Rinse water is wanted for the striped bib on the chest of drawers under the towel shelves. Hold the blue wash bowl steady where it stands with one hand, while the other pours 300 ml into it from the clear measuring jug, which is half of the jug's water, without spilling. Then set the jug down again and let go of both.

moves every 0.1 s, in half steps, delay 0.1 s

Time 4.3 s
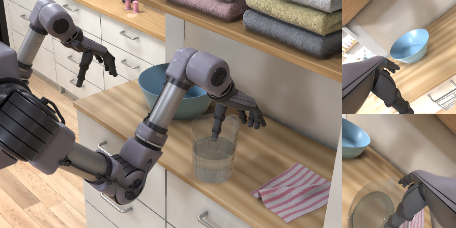C530 R539686551500600500575500566096t515488623i526605624m505606625r484606622l460602603e473696512 L447686623500600500425500434096t515512623i526395624m505394625r484394622l460398603e376698604

hold
R500496500 L501500503498498499500t500497501i500503501m500504500r500504500l501503501
R500488500504500499500 L503502505494494498500t500493501i499507501m500507500r501507500l501505503
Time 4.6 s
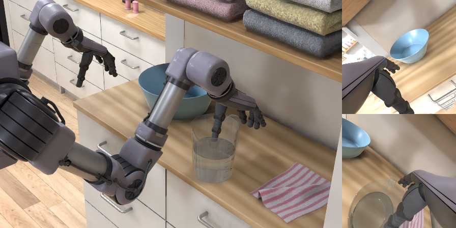C530 R539685551500600500575500566096t515488623i526605624m505606625r484606622l460602603e474696512 L447686623500600499426500433096t515512623i526395625m505394625r484394622l460399604e376698604

R500474500509500499500 L504506508489486496500t500490501i499510501m500510500r501510500l502507504
R499458497513500500500 L507510511483478494500t500489500i499511500m500511500r501511500l501506503
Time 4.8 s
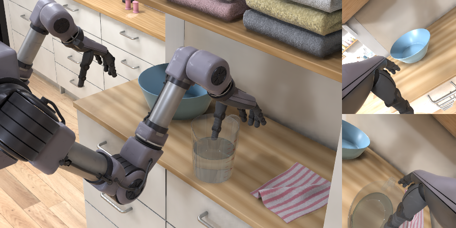C530 R539683552500600503575498566096t515488623i526605624m505606625r484606622l460602603e474695512 L448686623502600496429498430089t515505624i525402626m505400625r485401622l461402605e376698604

R501448496516500501500 L508510513478474491500t500489500i499510500m500511500r501511500l501506503
R501444496520500504500 L510510514476474490500t500489500i499510500m500511500r501511500l501506502
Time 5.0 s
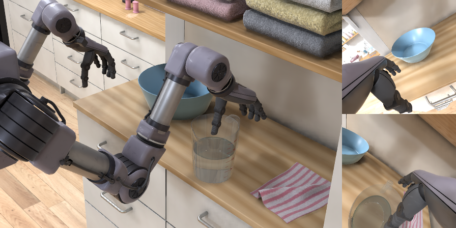C530 R539677551500600509575494566096t515488623i526605624m505606625r484606622l460602603e477694511 L449687624505599488435494424076t515499624i525408626m505407625r485408622l462407608e376697605

R502450494521500507500 L508512513475472492500t500489500i499510500m500511500r501511500l501507502
R504460489520500511500 L511512512475470492500t500489500i499510500m500511500r501511500l502509501
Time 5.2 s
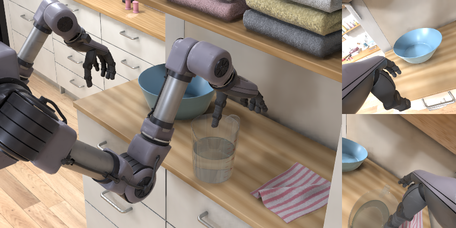C530 R539672551498599517575490565096t515488623i526605624m505606625r484606622l460602603e482692509 L450688626510597479443489418063t515492624i524415626m505414625r486414622l463411609e375696606

R507474485517500512500 L508512513477470493500t500495500i499506500m500507500r501506500l502508500
R508480482515500511500 L508512513475470492500t500491500m500502500r500504500l502508500
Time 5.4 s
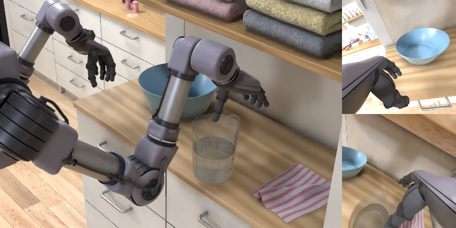C530 R540669550494597523575489565096t515488623i526605624m505606625r484606622l460602603e486692504 L451690627515595472452482414051t515487624i523420626m505420625r486420622l465418610e375696606

R509486480513500511500 L508512513475472492500t500501500m500501500l500499500
R509488478511500510500 L508512513477470493500t500498500i500504500m500504500r500504500l500501500
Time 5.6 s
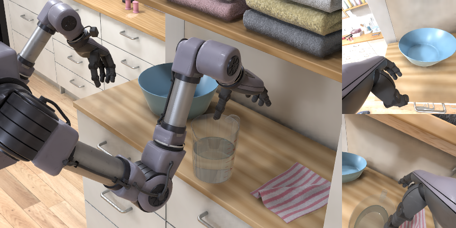C530 R541667548490596527576489564096t515488623i526605624m505606625r484606622l460602603e491692498 L452691628521591465461476411048t515483624i523421626m505420625r486421622l465420609e374696607

R510490476511498510500 L507510511477470493500t500498500i500502500m500501500l501504500
R510490476513498511500 L508510509475470494500t501484498i499508499m500504499
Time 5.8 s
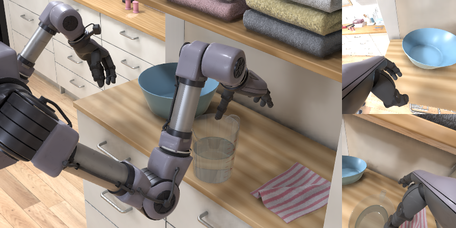C530 R541666546487594531576489564096t515488623i526605624m505606625r484606622l460602603e495692490 L453692629528587460471469410046t515484624i523423626m505423625r487424622l465421609e374695607

R510492476513500511500 L508510509475472494500t500499500i500502500m500502500l500501500
R512494475513500511500 L507508511477470494500t500497500i500503500m500502500l500501500
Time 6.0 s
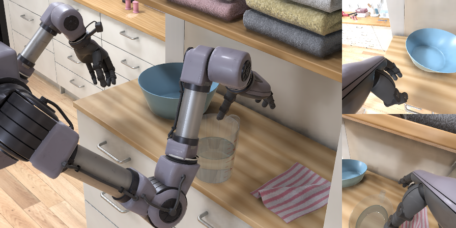C530 R542665543483592535576489564096t515488623i526605624m505606625r484606622l460602603e498692482 L455693630535583455479460411035t516476624i523427625m505424625r487424622l466424609e374695608

R512498475513500511500 L505508510476470496500t499506501i500498500
R512500470513500513500 L508508509476470496500
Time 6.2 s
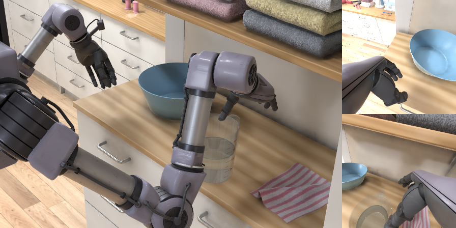C530 R543664541480590540576489564096t515488623i526605624m505606625r484606622l460602603e501691472 L455693631541578453489453413039t515479624i523426626m505425625r487424622l466424609e373695608

R512498470513500513500 L508506507476470496500
R512498470513500513500 L506506506476472496500
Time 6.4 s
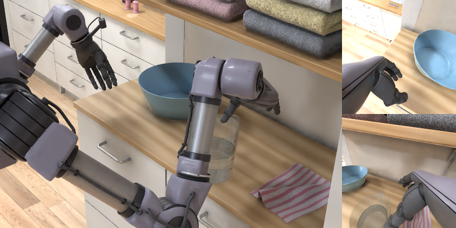C530 R544664538476587543577490563096t515488623i526605624m505606625r484606622l460602603e503689462 L457694631547573451497445416041t515481625i523425625m505425625r487424622l466424609e374694608

R512500468515500513500 L506506506474472496500
R512502468515498513500 L506506506475470498500
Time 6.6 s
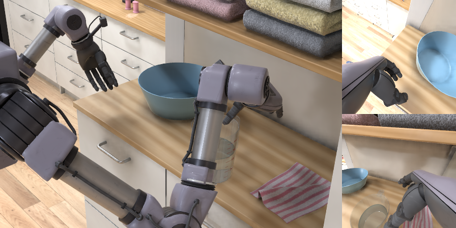C530 R545664535472583547577491563096t515488623i526605624m505606625r484606622l460602603e504685451 L457694632553567449505437422041t515481625i523425625m505425625r487424622l466424609e373694608

R514502469514498515500 L509504505475470498500
R514502471514498515500 L509504505475470498500
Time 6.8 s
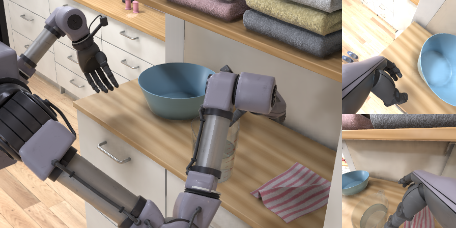C530 R547664532467579551577491563096t515488623i526605624m505606625r484606622l460602603e505681441 L459694632560562450513430429041t515481625i523425625m505425625r487424622l466424609e374694609

R514502471514498515500 L507504504475470500500
R514502471514498515500 L508502502475472500500
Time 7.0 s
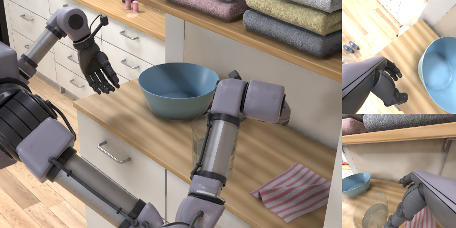C530 R548664529462575555577493564096t515488623i526605624m505606625r484606622l460602603e504676432 L459695633565558451521424438041t515481625i523425625m505425625r487424622l466424609e374694609

R511504472514498515500 L508500502475472500500
R511504474512498514500 L508502502475470500500
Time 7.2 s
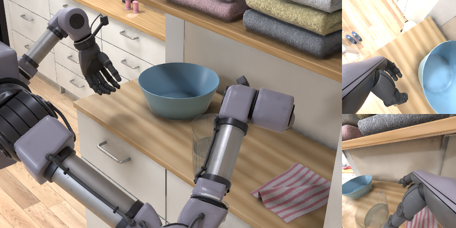C530 R549664526457569558577494564096t515488623i526605624m505606625r484606622l460602603e504671425 L461695633570553453526419448041t515481625i523425625m505425625r487424622l466424609e375693609

R511504474510498514500 L510502501475470500500
R511504478509498511500 L510500501475472500500
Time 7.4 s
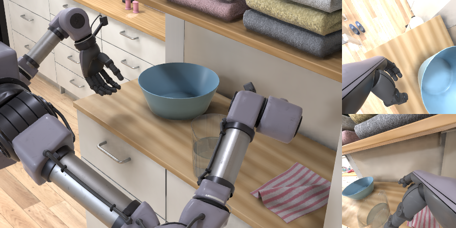C530 R550664523453565560576495564096t515488623i526605624m505606625r484606622l460602603e503666420 L462695634576549456532414460041t515481625i523425625m505425625r487424622l466424609e376693609

R508506482508500509500 L510500501476472503500
R507504485508500507500 L510500501473472504500
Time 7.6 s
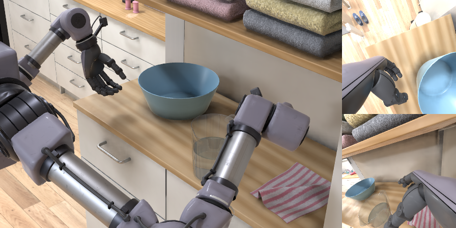C530 R550665521451561562576496564096t515488623i526605624m505606625r484606622l460602603e502663418 L463694634580546460536411471041t515481625i523425625m505425625r487424622l466424609e377693609

R506502487504498506500 L511500497474472502500
R502502492503498503500 L511500499473470504500
